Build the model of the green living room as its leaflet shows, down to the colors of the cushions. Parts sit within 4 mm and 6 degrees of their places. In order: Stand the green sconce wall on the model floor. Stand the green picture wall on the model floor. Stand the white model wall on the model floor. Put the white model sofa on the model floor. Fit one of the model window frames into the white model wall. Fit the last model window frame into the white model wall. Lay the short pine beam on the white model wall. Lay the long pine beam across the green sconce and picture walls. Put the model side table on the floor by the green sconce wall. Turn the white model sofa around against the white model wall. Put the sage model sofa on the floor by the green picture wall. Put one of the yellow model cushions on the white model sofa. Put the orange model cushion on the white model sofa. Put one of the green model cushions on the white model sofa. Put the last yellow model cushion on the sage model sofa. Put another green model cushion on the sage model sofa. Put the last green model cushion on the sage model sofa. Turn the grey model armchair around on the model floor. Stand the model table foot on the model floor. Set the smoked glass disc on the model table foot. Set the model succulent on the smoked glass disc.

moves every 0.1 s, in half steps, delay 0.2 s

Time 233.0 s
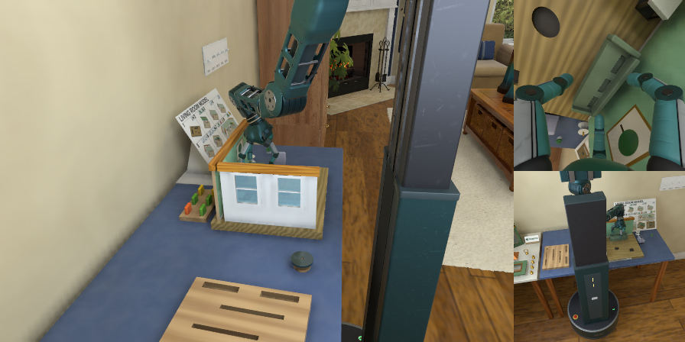C526 R491631530484599504404484522092t500448653i548528653m452527653e514560474

R514496488506478505500t500501500
R521494476506464505500
R524494466506454505500
R519496459508448503500
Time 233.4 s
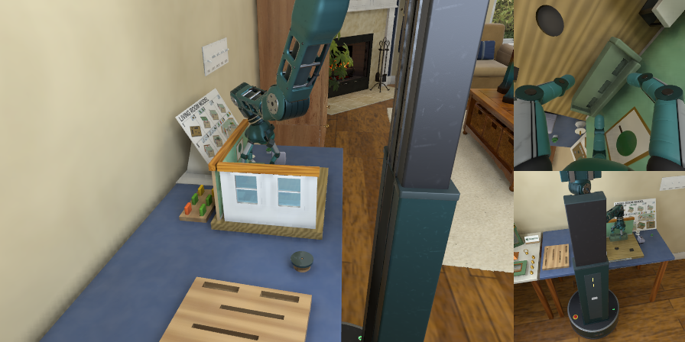C526 R492631529482598505403481513091t500449652i548528653m452527653e516562470

R513496457509444502500
R512496459509442502500
R512496459509442502500
R512494459509446502500
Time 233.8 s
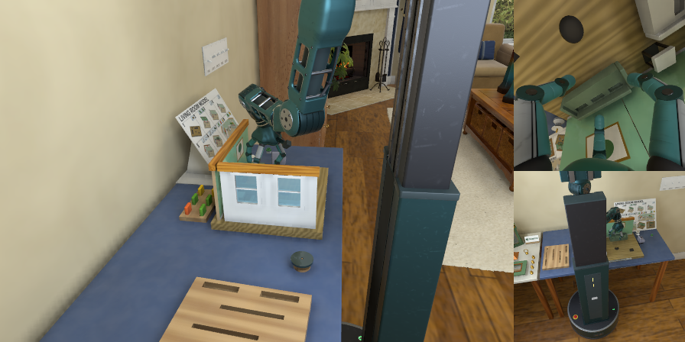C526 R496630520478598502406479474090t500450653i548528653m452527653e523568456

R511494460509450502500
R509496469507460501500
R507498478504474501500
R503500490502486501500
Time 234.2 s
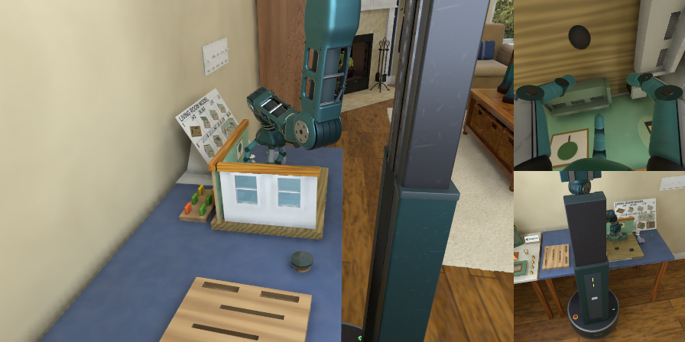C526 R499628511477597499425482436090t500450653i548528653m452527653e531571443

hold
R500500500
hold
hold
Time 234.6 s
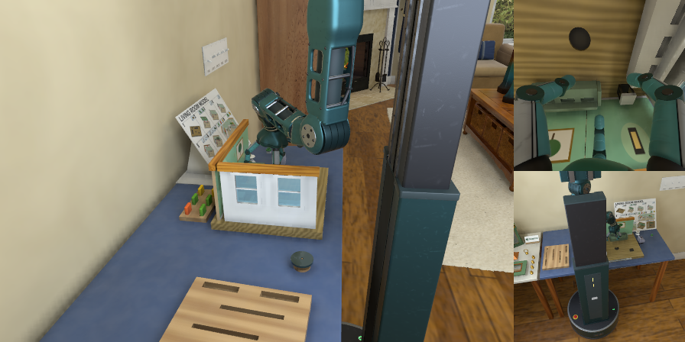C526 R500628508477597498434483427090t500450653i548528653m452527653e533571438

B494500500
B483500500
B471500500
B461500500
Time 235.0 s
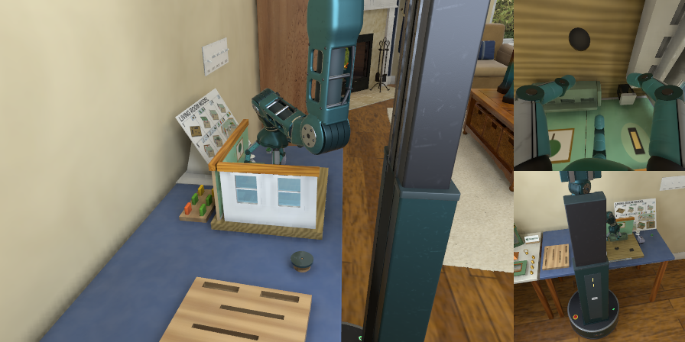C526 R501628508477597498434483427090t500450653i548528653m452527653e536571438

B452500500
B445500499
B439500499
B436500500
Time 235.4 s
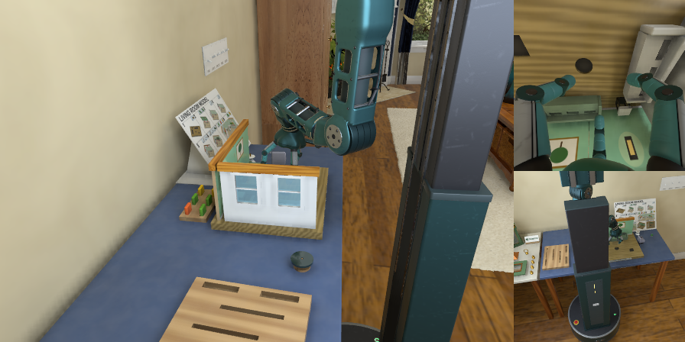C526 R517628505477597498434483427090t500450653i548528653m452527653e550571435

B436500500
B438500500
B441500499
B447500499
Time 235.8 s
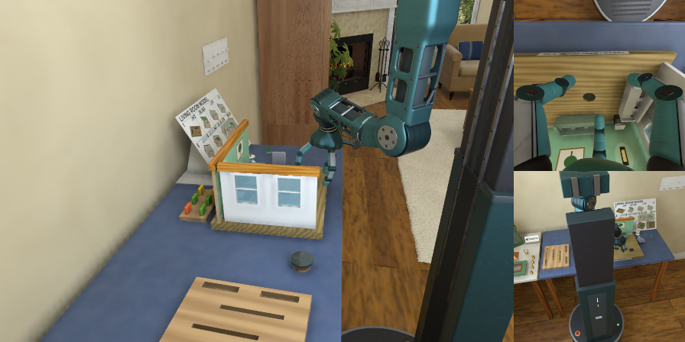C526 R548628500477597498434483427090t500450653i548528653m452527653e584571429

B455500500
B465500500
B475500500
B487500500
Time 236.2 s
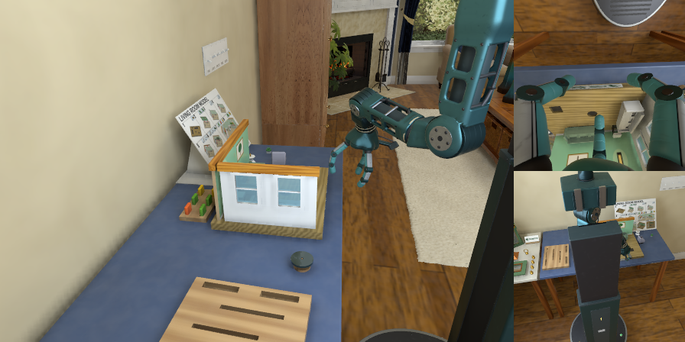C526 R570628495476597498434482427090t500450653i548528653m452527653e604571425

B496500499
B500500494
B501500487
B501500479
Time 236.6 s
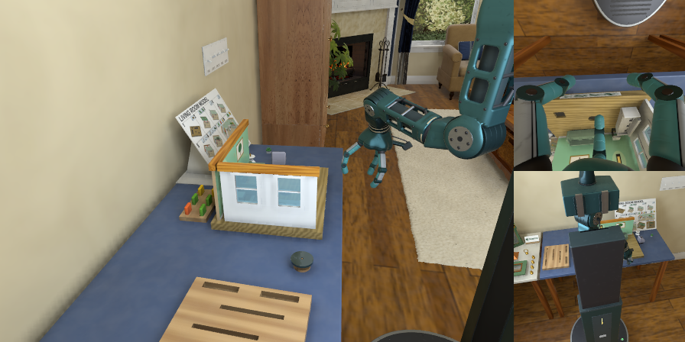C526 R575628495476597498434482427090t500450653i548528653m452527653e607571425

B500500473
B500500467
R502500501 B500500461
B500500455
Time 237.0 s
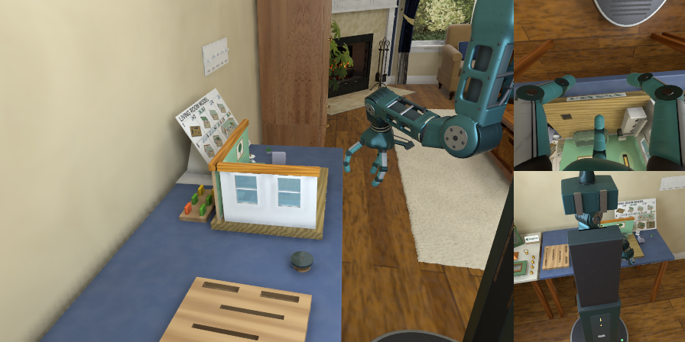C526 R578628498477597499430483431090t500450653i548528653m452527653e608571426

R499500502 B500500449
B500500444
B500500439
R503500500500502500500 B500500435
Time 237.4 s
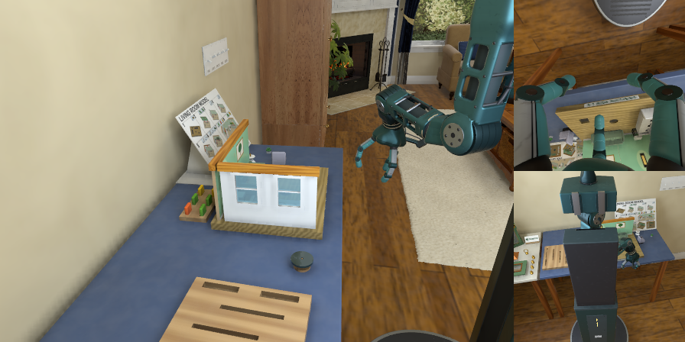C526 R590628504477597503421483441090t500450653i548528653m452527653e609571429

B500500431
B500500428
B500500424
B500500421
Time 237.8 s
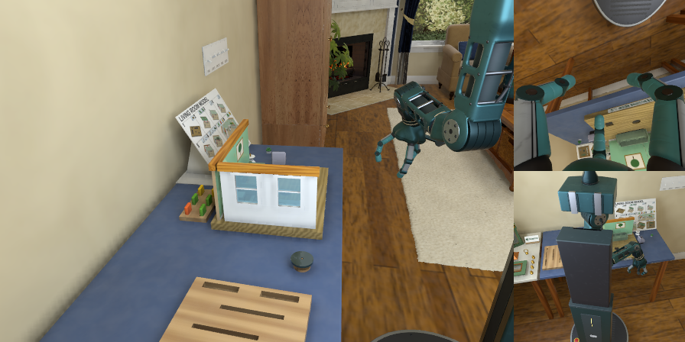C526 R607628510478597507411483459090t500450653i548528653m452527653e611571432

B500500419
B500500418
B500500417
B500500417
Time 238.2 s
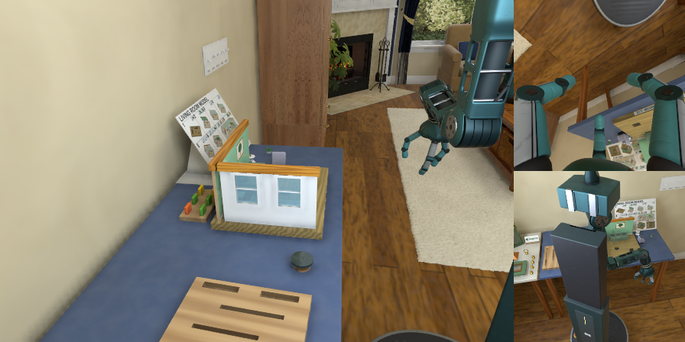C526 R629628512480597512403483481090t500450653i548528653m452527653e614571436

B500500417
B500500417
B500500418
B500500420
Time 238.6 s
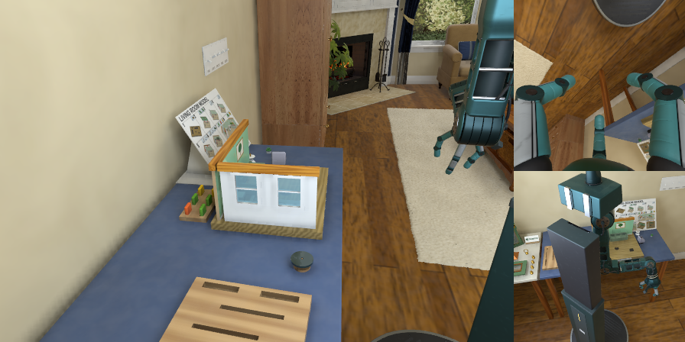C526 R653628508484597517402483506090t500450653i548528653m452527653e619571439

B500500423
B500500426
B500500430
B500500434
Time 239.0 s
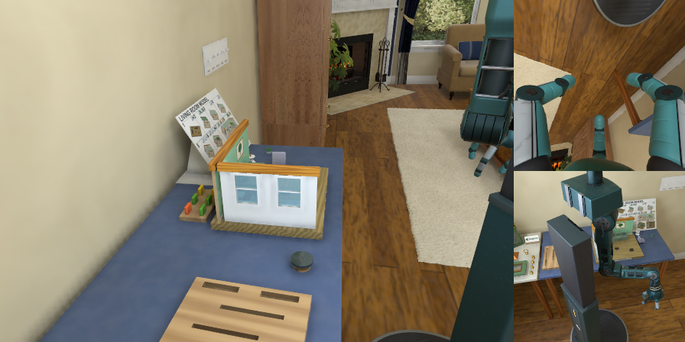C526 R676628498489597521407483533090t500450653i548528653m452527653e625571441

B500500437
B500500442
B500500448
B500500454
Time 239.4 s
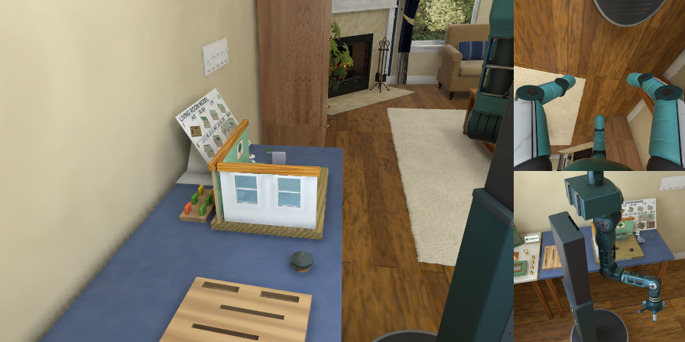C526 R689628488493597522415483549090t500450653i548528653m452527653e628571441

B500500459
B500500465
R499500502 B500500471
B500500478
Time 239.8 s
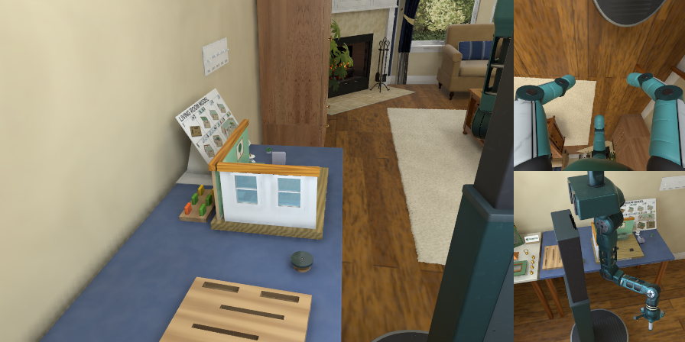C526 R699628478496597523423483561090t500450653i548528653m452527653e631571440

B500500484
B500500491
B501500498
B503500506
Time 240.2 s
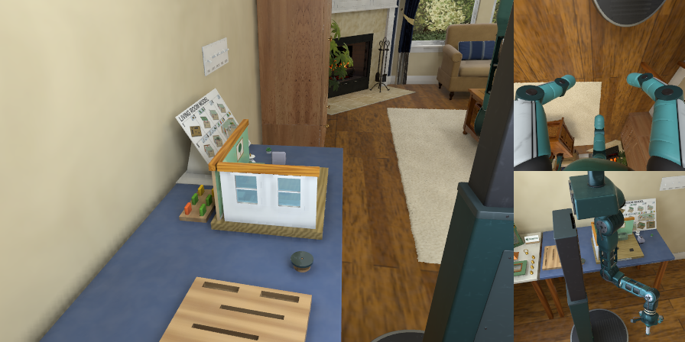C526 R703628473498597523427483566090t500450653i548528653m452527653e633571440

B507500513
B511500520
R499500504498498499500 B516500526
B520500533
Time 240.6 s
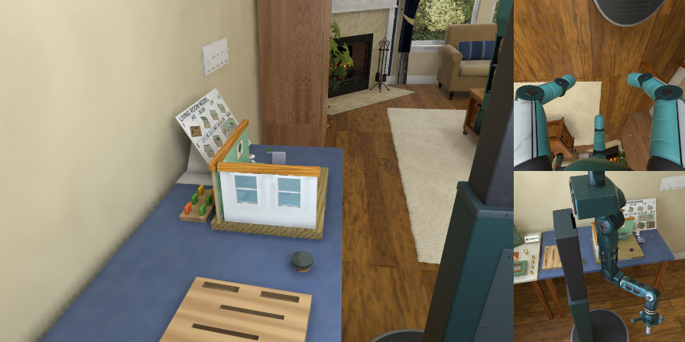C526 R702628475498597523427483566090t500450653i548528653m452527653e633571442

B524501540
B527501546
R499500502 B530501550
B534502555
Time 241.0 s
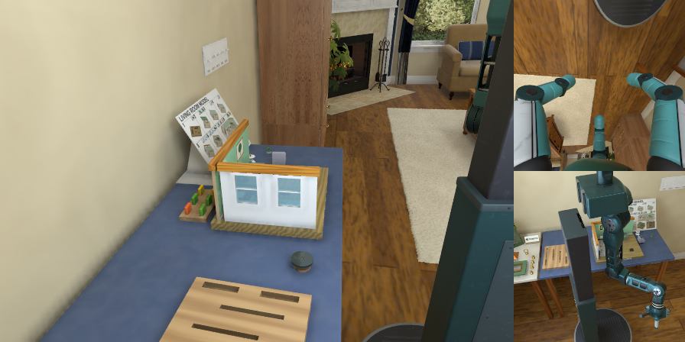C526 R697628494495597522419483556090t500450653i548528653m452527653e631571453

B537502562
R498500503 B540502565
B542503569
B545503573
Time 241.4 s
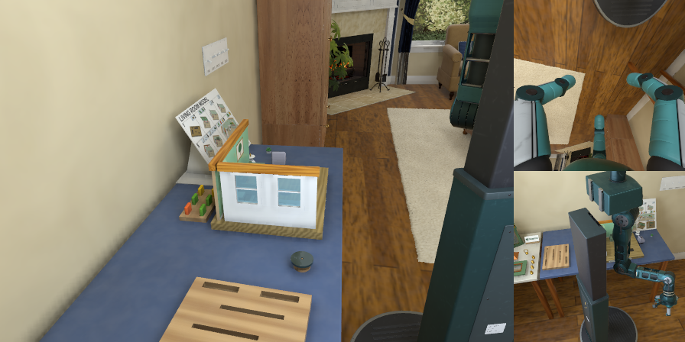C526 R686628516492597522411483543090t500450653i548528653m452527653e628571465

B546503575
B548503578
B549504581
B550504582
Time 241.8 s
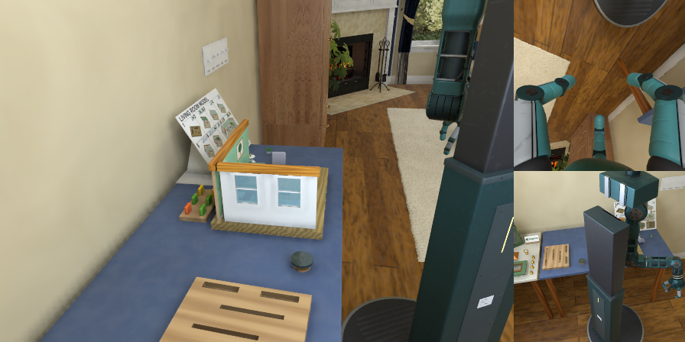C526 R665628547488597519404483522090t500450653i548528653m452527653e619571484

B550504581
B551504581
B551504582
B550504581
